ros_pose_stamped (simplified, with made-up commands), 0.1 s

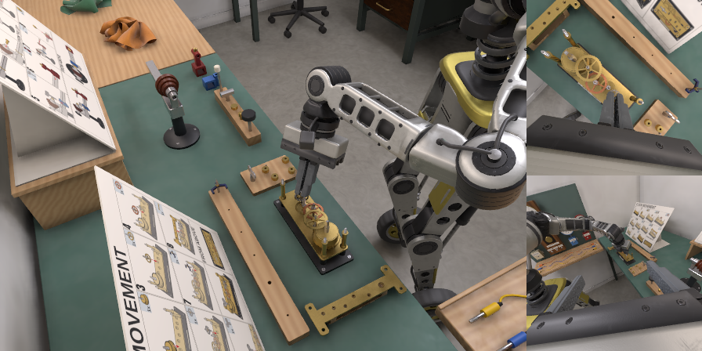R 411 -125 1196, -6 93 -35, 100 7 1, 110. L 446 290 925, 23 32 -92, 81 -59 0, 4. Base. Camera 505 815 1536, 2 -68 -73, -100 4 -6
right_pose: {position: {x: 0.4111, y: -0.1249, z: 1.1955}, orientation: {x: -0.558, y: -0.603, z: -0.392, w: 0.414}}
right_gripper: {position: 0.1100}
left_pose: {position: {x: 0.4457, y: 0.2898, z: 0.9255}, orientation: {x: -0.873, y: -0.445, z: -0.179, w: 0.093}}
left_gripper: {position: 0.0038}
base: {forward: 0.0000, left: 0.0000, turn_left: 0.000}

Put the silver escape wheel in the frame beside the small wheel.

right_pose: {position: {x: 0.4111, y: -0.1248, z: 1.1955}, orientation: {x: -0.558, y: -0.603, z: -0.392, w: 0.414}}
left_pose: {position: {x: 0.4456, y: 0.2899, z: 0.9255}, orientation: {x: -0.872, y: -0.445, z: -0.179, w: 0.092}}
left_gripper: {position: 0.0188}
base: {forward: -0.0002, left: 0.0000, turn_left: 0.000}
